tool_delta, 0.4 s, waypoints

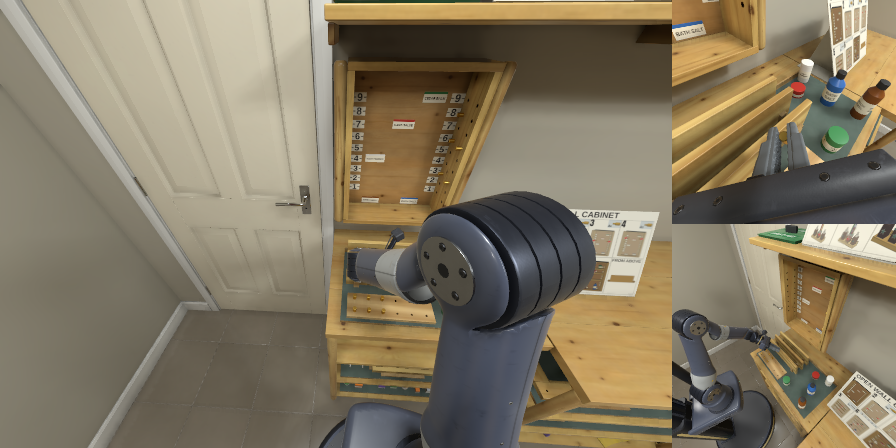R 221 520 434, 72 52 47, 68 -36 -64, 10. Base. Camera 1563, 0 65 76, 100 0 0

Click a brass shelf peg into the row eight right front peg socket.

R623534496477525462490 B500500500
